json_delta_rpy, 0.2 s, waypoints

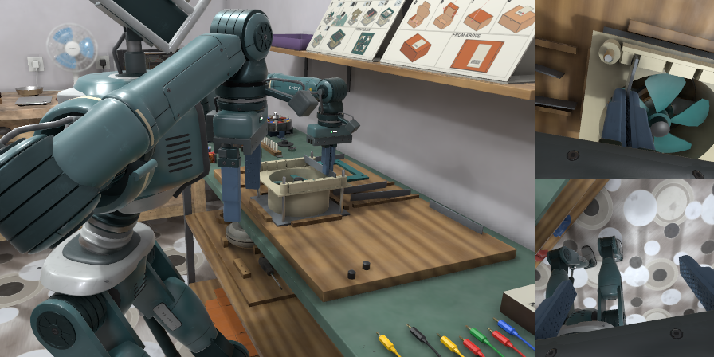R 299 -268 1099, 0 0 -100, 0 -100 0, 110. L 382 357 944, 0 0 -100, -85 -52 0, 2. Base. Camera 441 -858 1333, -17 93 -33, 98 18 1

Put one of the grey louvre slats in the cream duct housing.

{"left": {"position": {"x": 0.0, "y": 0.0, "z": -5.0}, "grip": 0.00}, "base": {"forward": 0.1, "left": -0.1, "turn_left": 0.0}}
